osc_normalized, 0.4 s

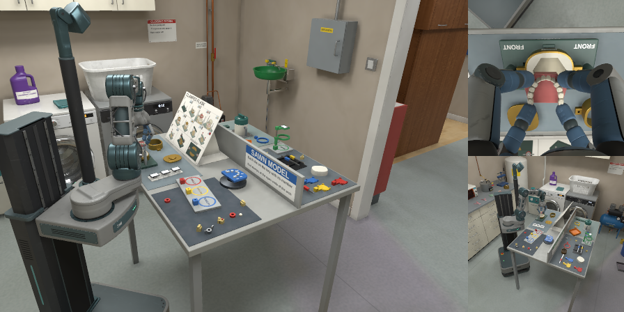R 25 480 997, 0 0 -100, 2 100 0, 49, tips 0 -34 157, 34 0 157, 0 34 157, -33 0 157. Base. Camera 794 -919 1667, -18 88 -44, 98 22 3

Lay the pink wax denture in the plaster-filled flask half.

[-0.035, 0.012, -0.231, -0.006, 0.003, 0.029, 0.58, 0.000, 0.000, 0.000, 0.000, 0.000, 0.000, 0.000, 0.000, -0.006, 0.000, 0.000, 0.006, 0.000, 0.000, 0.000]
